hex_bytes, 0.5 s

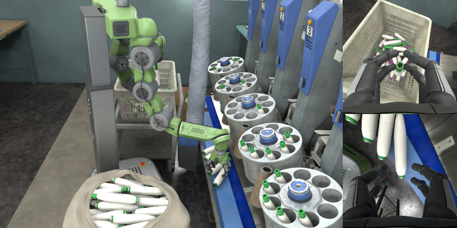R 292 1018 1158, 9 98 15, 86 0 -51, 52, tips 18 -34 146, 18 34 147, -18 34 147, -18 -34 147. L -93 664 1914, -12 69 71, 95 -14 30, 8, tips 18 14 145, 18 -10 145, -18 -16 147, -18 16 147. Base. Camera 1566, 2 50 87, 100 -3 0

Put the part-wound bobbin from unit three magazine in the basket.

8008008008008008009668008008008008008008008008008008008007F47EE814800800800FFF8007617B68008D27938008E978F80072A78E800800800
